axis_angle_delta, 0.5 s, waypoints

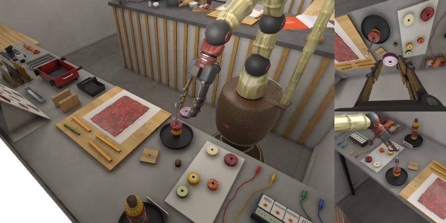R 627 80 245, 48 3 -88, -6 100 0, 49. Base. Camera 1024 493 759, -43 -59 -68, -78 62 -4

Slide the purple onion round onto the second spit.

position: -1.1 -7.2 1.7; rotation: -0.14 0.10 -0.98 2.8; gripper: 4.7
base: 0.0 0.0 0.0
